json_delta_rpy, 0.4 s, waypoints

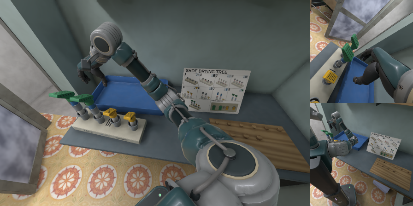R 589 -80 1172, 15 -2 -99, 76 65 10, 69, tips 15 5 124, 24 88 125, 7 89 125, -10 40 66, -22 39 59. Base. Head -37 48. Camera 117 -50 1476, 53 -40 -75, -60 -80 0

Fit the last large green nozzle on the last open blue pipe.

{"arm": {"position": {"x": -38.3, "y": -73.3, "z": -7.6}, "rotation": {"roll": 7.5, "pitch": -1.1, "yaw": 0.4}, "grip": 0.72, "thumb": {"thumb_x": 0.0, "thumb_y": -0.2, "thumb_z": 0.0}, "index": {"index_x": 0.0, "index_y": 0.2, "index_z": 0.0}, "middle": {"middle_x": 0.0, "middle_y": 0.2, "middle_z": 0.0}, "ring": {"ring_x": -0.1, "ring_y": 0.2, "ring_z": 0.1}, "little": {"little_x": 0.1, "little_y": 0.6, "little_z": -0.3}}, "base": {"forward": 0.0, "left": 0.1, "turn_left": 0.0}}
